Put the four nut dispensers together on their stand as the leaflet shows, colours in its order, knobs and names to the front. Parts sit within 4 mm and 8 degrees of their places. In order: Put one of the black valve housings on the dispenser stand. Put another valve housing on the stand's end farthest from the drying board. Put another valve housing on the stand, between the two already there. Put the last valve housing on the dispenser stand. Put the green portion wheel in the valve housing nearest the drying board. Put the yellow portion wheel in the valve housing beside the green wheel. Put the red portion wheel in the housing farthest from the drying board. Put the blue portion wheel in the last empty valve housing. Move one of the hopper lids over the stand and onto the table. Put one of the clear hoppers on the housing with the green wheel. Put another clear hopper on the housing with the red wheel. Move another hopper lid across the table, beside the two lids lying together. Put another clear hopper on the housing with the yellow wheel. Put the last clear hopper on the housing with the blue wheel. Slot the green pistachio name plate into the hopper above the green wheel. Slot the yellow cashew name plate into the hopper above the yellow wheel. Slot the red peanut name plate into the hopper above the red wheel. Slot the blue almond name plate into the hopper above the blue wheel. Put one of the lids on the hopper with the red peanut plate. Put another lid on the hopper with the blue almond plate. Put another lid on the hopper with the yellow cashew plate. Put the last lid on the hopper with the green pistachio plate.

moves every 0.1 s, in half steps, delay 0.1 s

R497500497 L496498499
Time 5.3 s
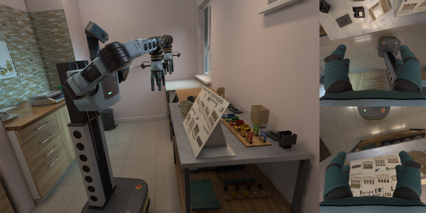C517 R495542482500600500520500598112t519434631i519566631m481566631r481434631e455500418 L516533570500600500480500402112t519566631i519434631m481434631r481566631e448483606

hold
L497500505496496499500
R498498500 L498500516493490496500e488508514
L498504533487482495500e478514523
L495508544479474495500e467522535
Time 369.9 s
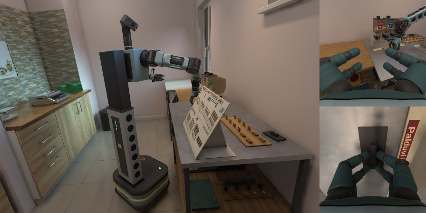C517 R571615605499600500600501499011t519487630i519514631m481512630r481487630e554524539 L507560679594514468468500405048t519532615i519468615m481468615r481532615e388516699

Rm500483490r500517490
Rt500516493i500475487m500483491r500517491
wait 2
R498486498
R498470498
R496440496500508500500e503472484
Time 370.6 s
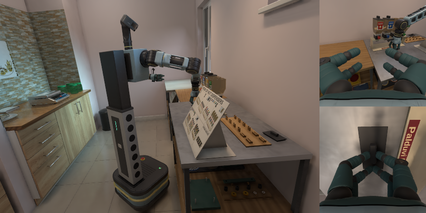C517 R571615605499600501600501500008t519489630i519513630m481505628r481495628e554524538 L507560679594514468468500405048t519532615i519468615m481468615r481532615e388516699

R492414492500518500500
R486388488500530500500t500515493i500476487m500484491r500516491
R482374487500540500500
R482366487498546500500
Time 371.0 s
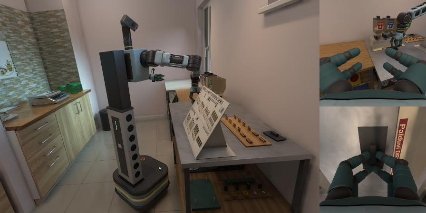C517 R570603604500600501600500492008t519489630i519513630m481505628r481495628e554519534 L507560679594514468468500405048t519532615i519468615m481468615r481532615e387516699

R482366487498550500500
R484366487498552500500
R483366485498554500500
R488366486498556500500
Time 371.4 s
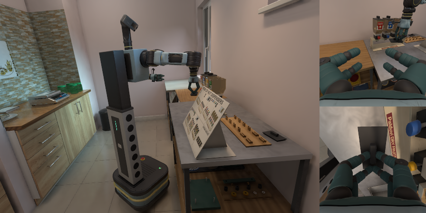C517 R567581602501600501594500466008t519489630i519513630m481505628r481495628e553513527 L507560679594514468468500405048t519532615i519468615m481468615r481532615e388516699

R492368486498560502500
R500372486498564502500
R507376484498566502500e500470500 Le502502500
R521386481498570500500
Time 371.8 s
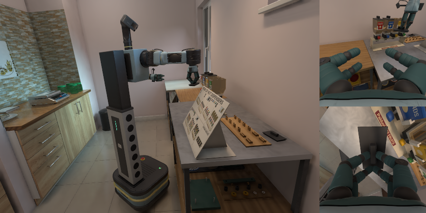C517 R566560600501600501578500437008t519489630i519513630m481505628r481495628e552508524 L507560679594514468468500405048t519532615i519468615m481468615r481532615e388516699

R535398479498574500500
R555420476498576500500
R575442473498574500500
R595472471498570500500
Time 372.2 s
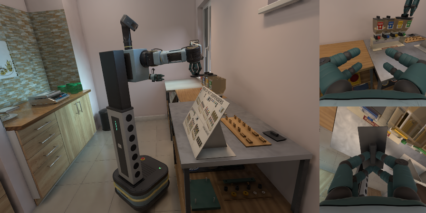C517 R571543597501600500546500411008t519489630i519513630m481505628r481495628e552504524 L507560679594514468468500405048t519532615i519468615m481468615r481532615e387517699

R609496466500564500500
R611516466500554498500
R603524466500540498500
R581524473498524498500
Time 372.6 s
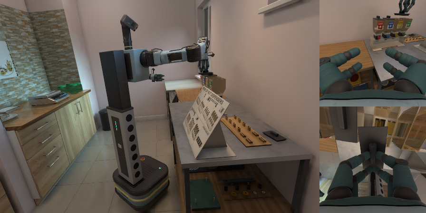C517 R588540592499600500511500401008t519489630i519513630m481505628r481495628e553504527 L507560679594514469468500405048t519532615i519468615m481468615r481532615e387517699

R557518480
R532510489
R514504496500502496500
hold
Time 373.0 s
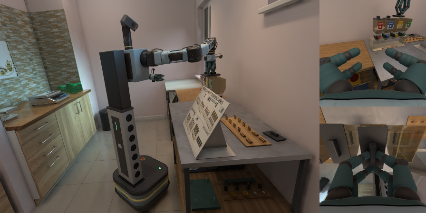C517 R599544588499600499501499400008t519489630i519513630m481505628r481495628e554505529 L507560679594514469468500405048t519532615i519468615m481468615r481532615e387517699

hold
hold
R496500500
R496504500500500498500
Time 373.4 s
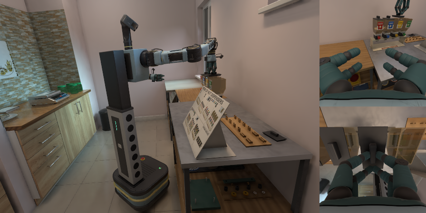C517 R600544588500600499500499400008t519489630i519513630m481505628r481495628e554505529 L507560679594514468468500405048t519532615i519468615m481468615r481532615e387517699

R494508500498500496500
R496510500
R496512500
R496514500
